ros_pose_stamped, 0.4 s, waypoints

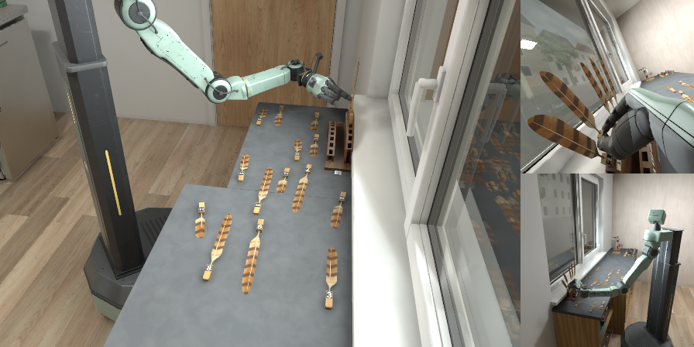R 745 -303 904, 60 -71 -38, -63 -71 32, 4, tips 19 39 149, 22 69 150, 8 54 76, -14 52 67. Base. Camera -317 -1499 1643, 41 71 -57, 87 -49 1
pose: {position: {x: 0.7448, y: -0.3034, z: 0.9041}, orientation: {x: 0.804, y: -0.210, z: 0.455, w: 0.321}}
gripper: {position: 0.0035}
thumb: {thumb_x: 0.0192, thumb_y: 0.0387, thumb_z: 0.1487}
index: {index_x: 0.0216, index_y: 0.0686, index_z: 0.1504}
middle: {middle_x: 0.0084, middle_y: 0.0542, middle_z: 0.0756}
ring: {ring_x: -0.0141, ring_y: 0.0520, ring_z: 0.0674}
base: {forward: 0.0000, left: 0.0000, turn_left: 0.000}

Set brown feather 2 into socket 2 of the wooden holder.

pose: {position: {x: 0.7452, y: -0.3048, z: 0.9018}, orientation: {x: 0.806, y: -0.209, z: 0.452, w: 0.320}}
gripper: {position: 0.0000}
thumb: {thumb_x: 0.0202, thumb_y: 0.0468, thumb_z: 0.1467}
index: {index_x: 0.0226, index_y: 0.0604, index_z: 0.1483}
middle: {middle_x: 0.0084, middle_y: 0.0536, middle_z: 0.0752}
ring: {ring_x: -0.0141, ring_y: 0.0521, ring_z: 0.0674}
